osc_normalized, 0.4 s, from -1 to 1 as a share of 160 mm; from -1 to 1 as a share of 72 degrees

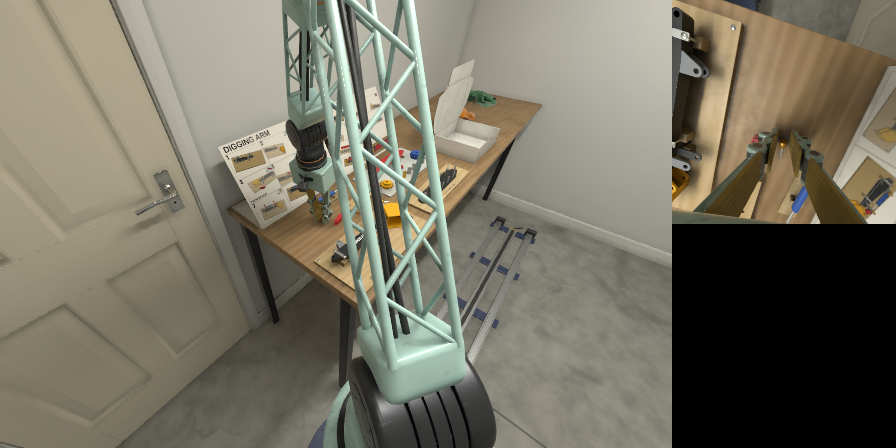R 561 -381 27, 3 -15 -99, 99 16 0, 23. Base. Head -49 42. Camera 35 147 659, 49 -56 -67, -75 -66 0

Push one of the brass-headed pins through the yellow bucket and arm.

[-0.003, 0.000, -0.001, 0.000, 0.000, 0.000, 1.00, 0.000, 0.000, 0.000, 0.000, 0.000]
